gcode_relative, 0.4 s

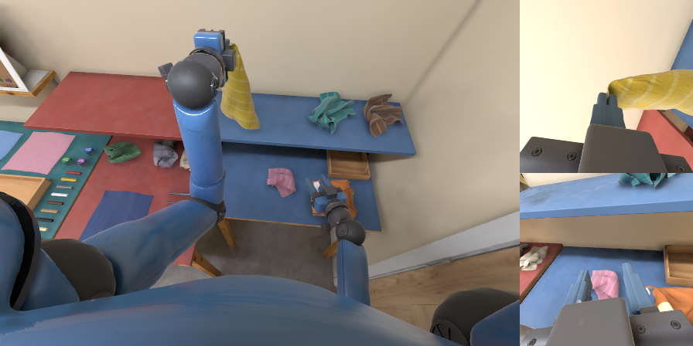R 488 -145 1084, 88 33 -34, 35 -94 0, 45. L 606 149 1467, 97 0 -25, -25 0 -97, 2. Base. Camera 98 7 1754, 51 6 -86, 11 -99 0

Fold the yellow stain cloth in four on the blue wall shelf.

T1 G91 G1 X0.9 Y3.1 Z4.6 A-0.1 B-0.6 C0.0 S44.8
T2 G91 G1 X0.5 Y-1.8 Z-0.5 A-4.0 B-0.4 C0.0 S0.0
